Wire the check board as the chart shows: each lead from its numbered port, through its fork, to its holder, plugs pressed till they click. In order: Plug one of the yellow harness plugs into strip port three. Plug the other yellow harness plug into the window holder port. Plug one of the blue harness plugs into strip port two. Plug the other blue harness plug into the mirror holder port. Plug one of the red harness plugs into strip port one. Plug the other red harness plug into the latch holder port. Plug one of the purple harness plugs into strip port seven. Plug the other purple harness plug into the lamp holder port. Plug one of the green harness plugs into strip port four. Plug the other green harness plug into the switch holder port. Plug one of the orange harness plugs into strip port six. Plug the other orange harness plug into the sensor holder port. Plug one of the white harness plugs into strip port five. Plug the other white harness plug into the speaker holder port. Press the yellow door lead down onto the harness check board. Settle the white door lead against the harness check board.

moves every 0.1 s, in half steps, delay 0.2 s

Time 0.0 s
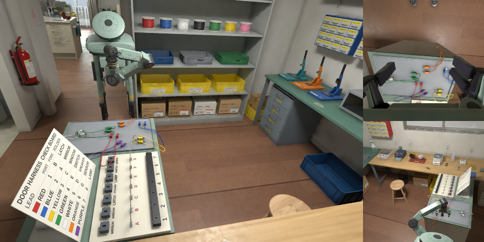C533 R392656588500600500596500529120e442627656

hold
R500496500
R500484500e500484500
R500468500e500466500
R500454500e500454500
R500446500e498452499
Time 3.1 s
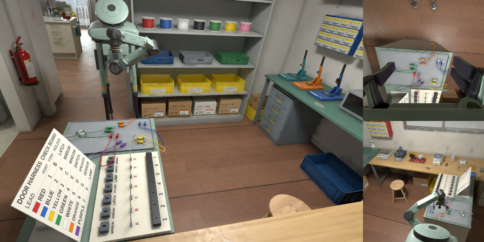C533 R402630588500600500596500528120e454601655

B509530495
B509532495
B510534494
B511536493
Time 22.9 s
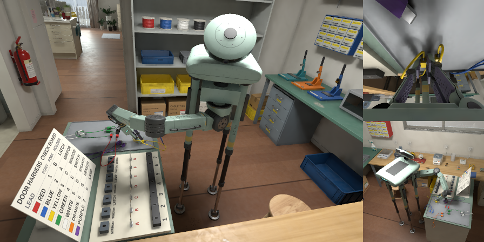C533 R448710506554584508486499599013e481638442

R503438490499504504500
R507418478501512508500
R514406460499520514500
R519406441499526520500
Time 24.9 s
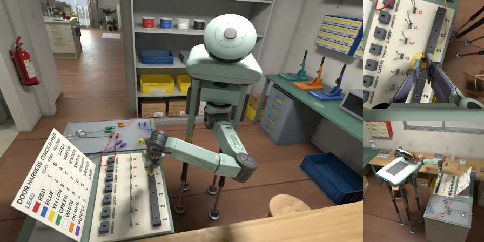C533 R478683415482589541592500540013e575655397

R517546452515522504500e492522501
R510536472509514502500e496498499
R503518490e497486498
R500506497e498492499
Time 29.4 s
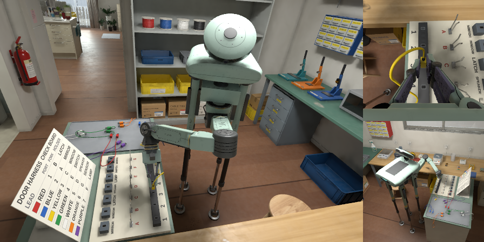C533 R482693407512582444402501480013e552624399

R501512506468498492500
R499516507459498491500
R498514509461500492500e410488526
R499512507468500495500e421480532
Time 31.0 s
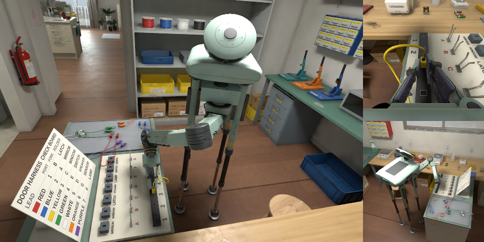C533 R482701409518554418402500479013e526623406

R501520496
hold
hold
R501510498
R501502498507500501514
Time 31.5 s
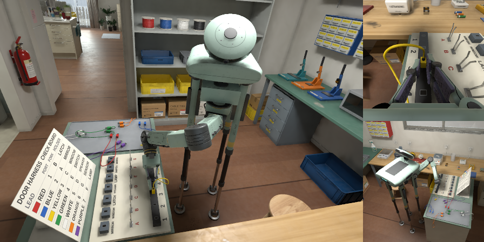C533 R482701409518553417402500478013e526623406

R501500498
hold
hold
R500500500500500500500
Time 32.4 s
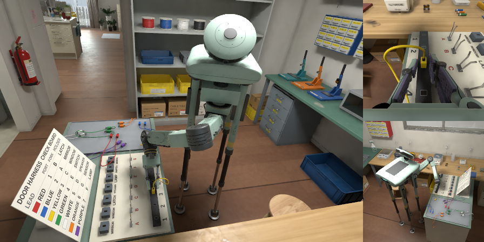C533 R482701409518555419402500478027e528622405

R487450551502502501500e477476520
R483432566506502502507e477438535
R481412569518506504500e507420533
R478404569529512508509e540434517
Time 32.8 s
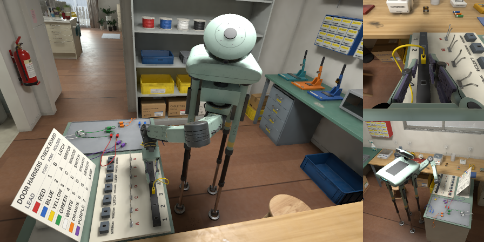C533 R480692419517557420402500480027e524616409

R473434583544520509500
R464472604555526511500
R459502616562528508500
R460516619563528507500
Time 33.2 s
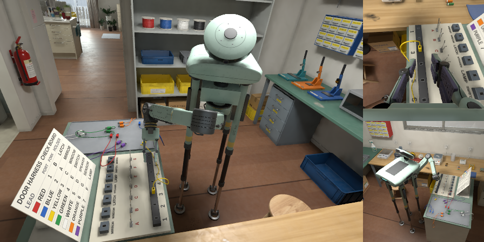C533 R474678437503579439400498493036e531609410

R461522620563530504500
R459524626563530501500e470590476
R459522623562530498500
R460522621564532497500
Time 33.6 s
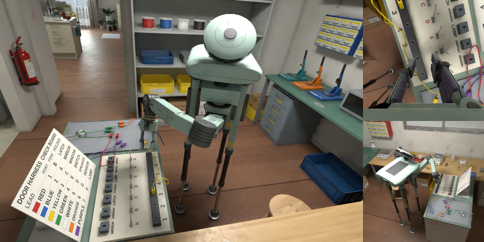C533 R466682462492597479401494512036e528623405

R462524618562532493500
R464530617560532492500
R467546606554528489500
R474560584544522489500e459604523
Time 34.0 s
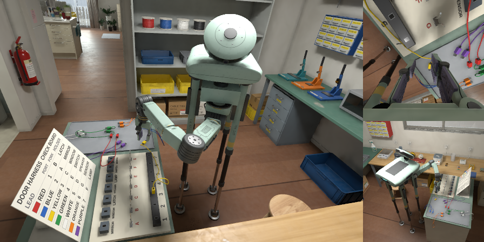C533 R458687488498597524406490531036e517643406

R484558556529516492500e476586517
R492546529517508498500
R497526513507504501500
hold
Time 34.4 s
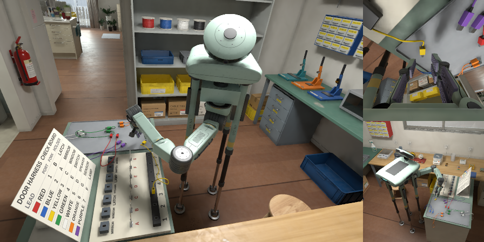C533 R454698501508589545409488540036e511659409

R499502502500500500500
hold
R500504500
R502516501497498500500
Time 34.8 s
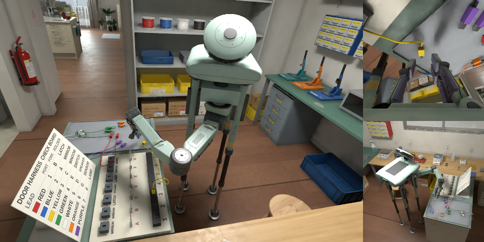C533 R454699501508589545409487541036e511660410

R502530501496498502500
R502538501496498502500
R502540501496498502500
R502536501
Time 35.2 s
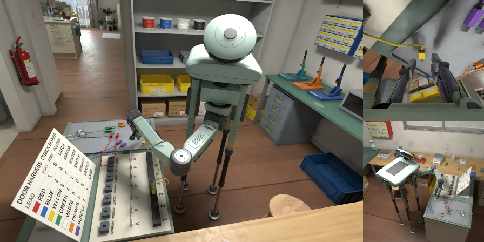C533 R455704501507590544409488540036e512662410

R502530501
R500518500
hold
hold
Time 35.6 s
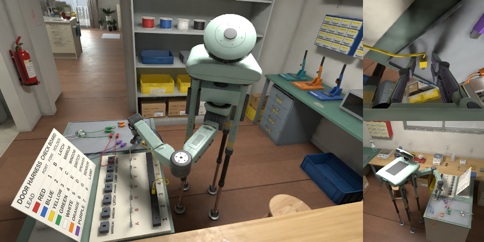C533 R455710502506590543409488540036e512664410

R498500499500500500464
hold
R500500500
hold
hold
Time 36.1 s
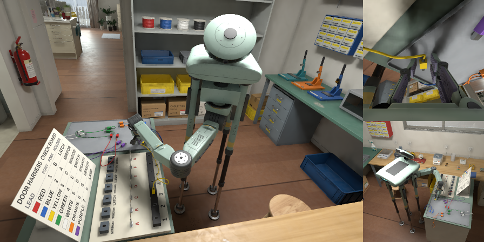C533 R454710501506590543409488539026e512664410

hold
hold
hold
hold
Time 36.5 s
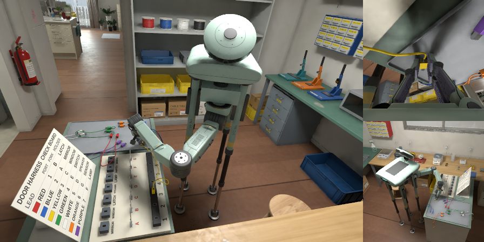C533 R455710501506590543409488540018e512664410

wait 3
R500482500
R500460500498500499500
R502430497494500498500
R504406495488498496500e475436509
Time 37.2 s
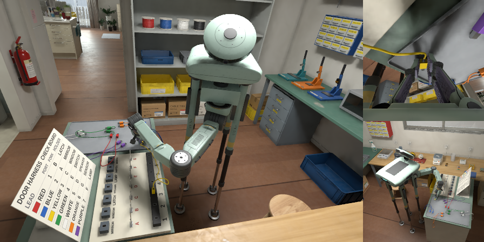C533 R455706501506590542409488539017e512662410

R506384492482498494500
R510376490482496494500
R512372494495490496500
R514372501512486497500e515452494
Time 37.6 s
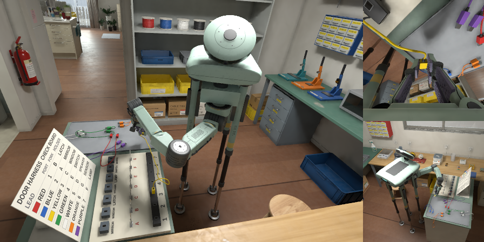C533 R456684500508594532408495539017e507645412

R515370507529482502500e529482482
R514370511539478505500e538504474
R516370512545478510500e541516474
R516368512546480513500e544514474
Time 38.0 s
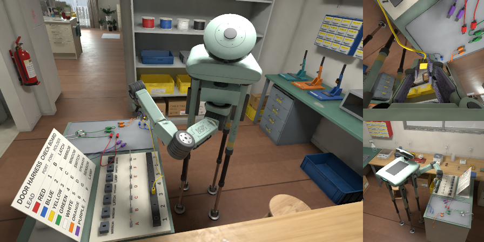C533 R459656501502588548404488525017e512638409

R517368511546480516500e541516477
R521370509545482518500e539514480
R533374493541478519500e553514475
R550388476535474520500e575512470
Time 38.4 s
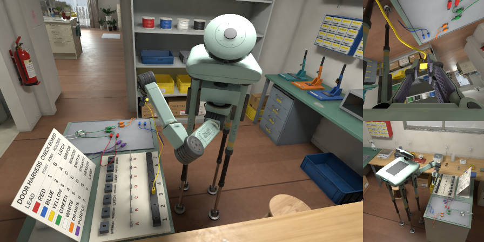C533 R463629503484568572404472505017e521640404

R571414452526470515500e601516465
R586440433517466511500e623518467
R592468422509466505500e631522476
R597482416506464499500e642526485
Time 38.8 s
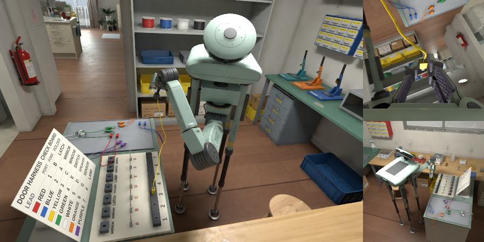C533 R477610495461551576410462479017e541643397

R598490415502466497500e662514501
R600494413500464497500e686506520
R600496416501464496500e679512538
R600500416499464494500e675516557
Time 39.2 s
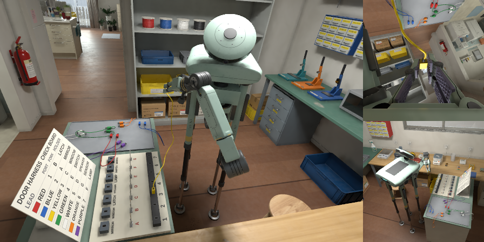C533 R498608477442549565419463455017e576646397

R601508414501466493500e653526568
R600514416500466490500e629534572
R600522419502464488500e623530587
R599526420500464487500e610526593
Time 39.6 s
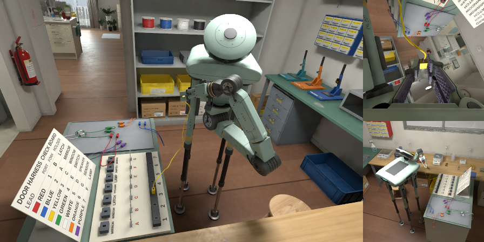C533 R519609459429552548432467435017e608653410

R602532423501464486500e605526603
R601538424502466484500e599510619
R600544426504466482500e592504629
R602548425505466481500e580492635
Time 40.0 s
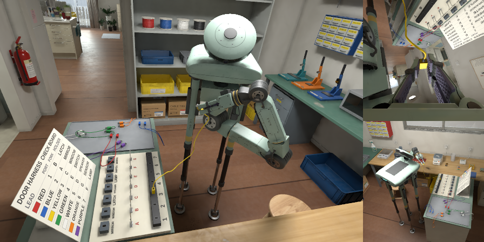C533 R539616443424558530448474419017e631658431

R603556428506466479500e558494617
R600558431507468478500e546486610
R596562433507470478500e537470608
R599564433510470477500e531454612
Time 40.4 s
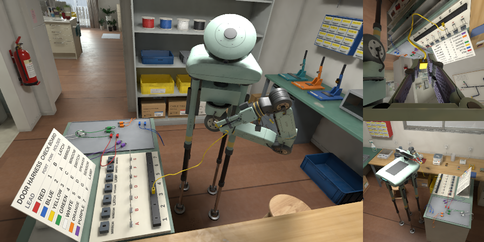C533 R560626428427567516465484408017e644658456

R601566434510470477500e522442601
R599564436510470477500e512430588
R599566436512470479500e503432564
R599566436513470480500e499444540
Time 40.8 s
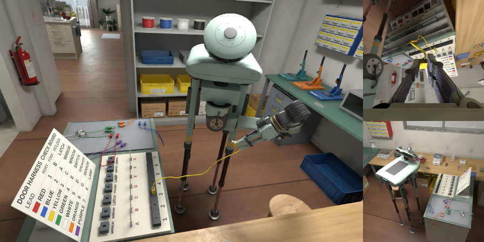C533 R581640414435576507484496401017e649647477

R598564435513472480500e497460513
R599564436515474481500e494452501
R593562441514476483500e493458489
R582556448512478484500
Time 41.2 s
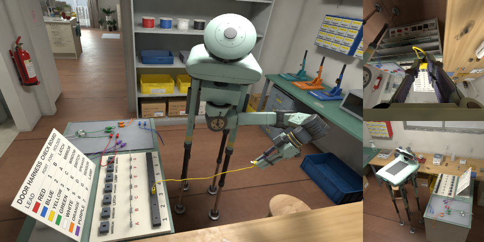C533 R601653401444583504503507400017e648637481

R562544460510482487500
R542528472507488491500
R522514485
hold
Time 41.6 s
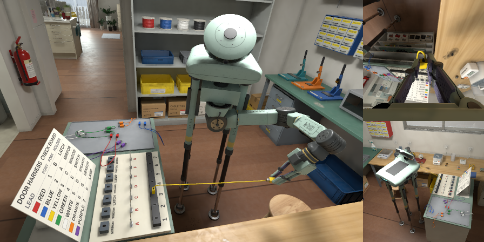C533 R614662392450587504517514402017e648634477

hold
hold
R485502503501502496500
R465506508501506493500
R436508516500512484500
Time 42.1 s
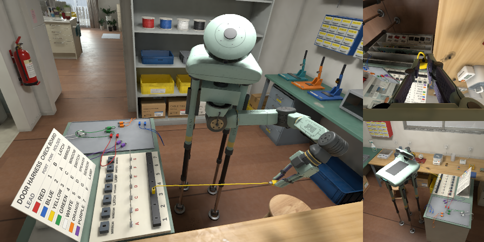C533 R615663392452587504517514403017e647633476

R413510520499516479500
R390512526499518476500
R382514527499520476500
R378516528497522475500e482458458
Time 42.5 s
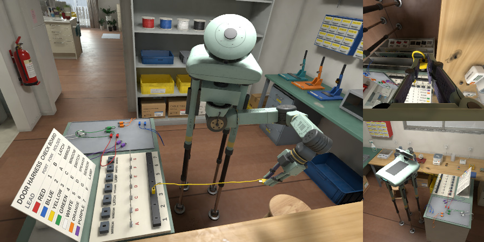C533 R600665395464593508510512401017e646627475

R378514528495520473500e473454440
R378514528494520475500e463448430
R378514528494520475500e459468406
R379514527494520475500e449474391
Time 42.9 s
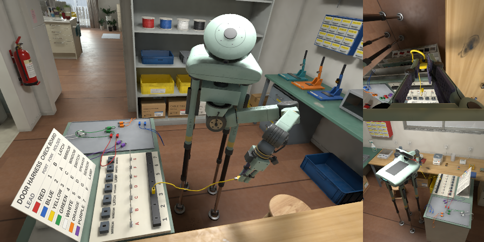C533 R574668401484598509497509400017e640616463

R378514526491520475500e433482375
R376514527491520475500e411472374
R375514529491520475500e389482366
R378514526490520477500e370478377
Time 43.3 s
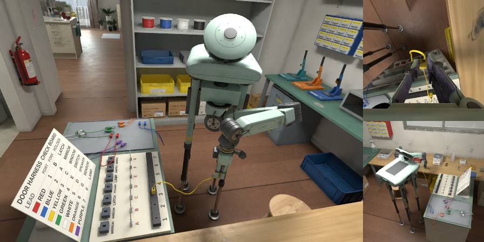C533 R549671407504600505484505401017e626611438

R376516524489524479500e355496380
R377516517489530481500e348498402
R375516516491538485500e343494427
R376516512492548491500e355492451
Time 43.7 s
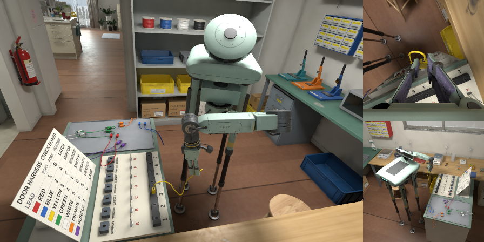C533 R523674413522597495469502405017e595609413

R378516506492556497500e373504463
R390516497496562502500
R402514491501564506500
R416514487507566508500
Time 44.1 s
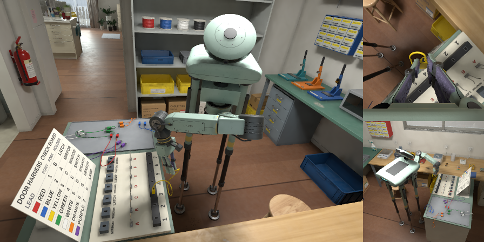C533 R497678415525595481437501422017e567609405

R426514484509566507500
R428514481509568507500
R436512485511566506500
R449510487509566505500
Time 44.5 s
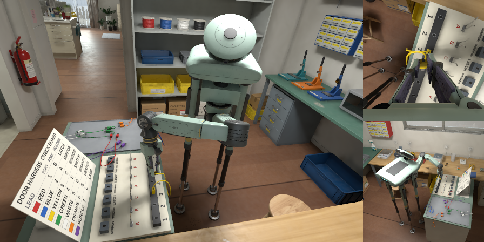C533 R479681413511597478408501460017e559616401

R463508489506568502500
R481506492502568501500
R492506497502568501500
R498506499502566501500e527530491
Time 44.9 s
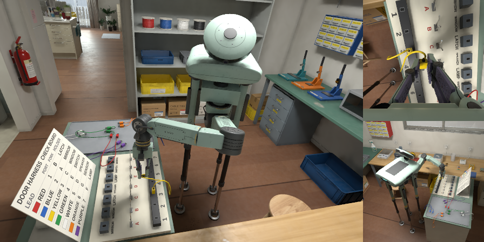C533 R469683411499598481400500507017e558622399

R500506500502564501500
R500506500500564500500
R501504498499566502500
R500504500500566500500
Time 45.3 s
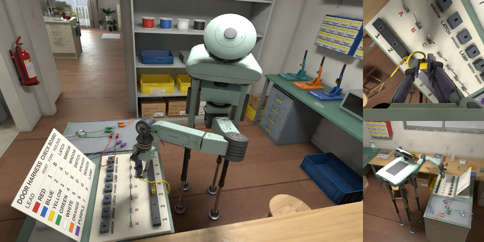C533 R469684411490598485415499553017e563628398

R500506500500566500500
R500506500500562500500
R500506500500558500500
R500504500500546500500
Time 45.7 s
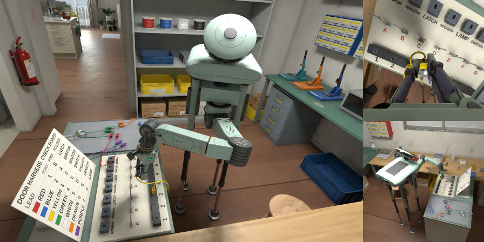C533 R469685411484598491449500586017e567633397

R500502500500532500500
R500500500500516500500
hold
hold
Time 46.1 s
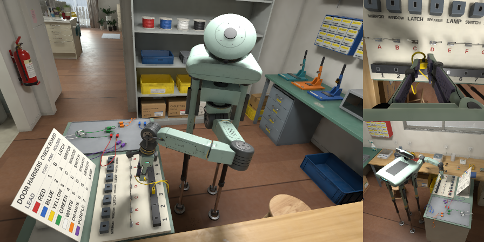C533 R469686411482598496477500597017e568636397

R488500496
R476500491
R464500487
R457500484
